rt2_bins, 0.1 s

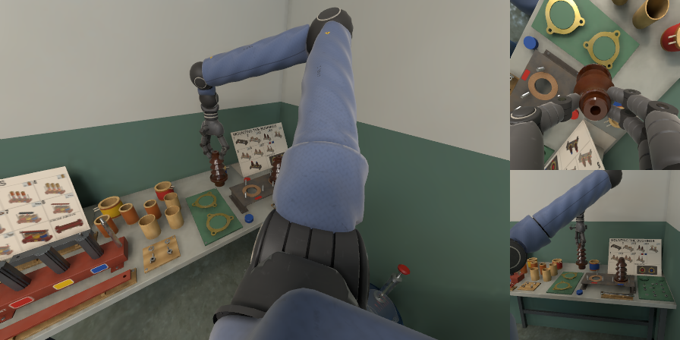R 556 -721 251, 1 1 -100, 100 -5 1, 36, tips 0 -32 176, 15 27 178, -15 27 178. Base. Head -68 32. Camera 88 -94 640, 32 -78 -54, -93 -38 0

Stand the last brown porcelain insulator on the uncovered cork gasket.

0 112 127 128 127 128 127 220 128 128 128 128 128 128 128 128 128 128 128 128 128 128
